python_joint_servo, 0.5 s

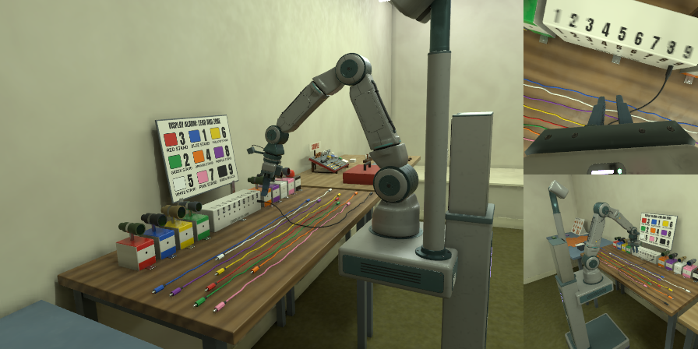R joints 5 15 8 117 5 34 -24, 535 39 121, 24 10 -97, 39 -92 0, 20. Torso joints 485. Base. Camera -228 1177 440, 55 -81 -18, -83 -55 -5
arm.servo_j([0.089, 0.269, 0.146, 2.035, 0.090, 0.596, -0.425])
arm.gripper.move(0.020)
torso.move(0.485)
base.move(0.000, 0.000, 0.000)

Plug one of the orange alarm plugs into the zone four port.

arm.servo_j([-0.029, 0.205, 0.334, 2.145, 0.111, 0.588, -0.606])
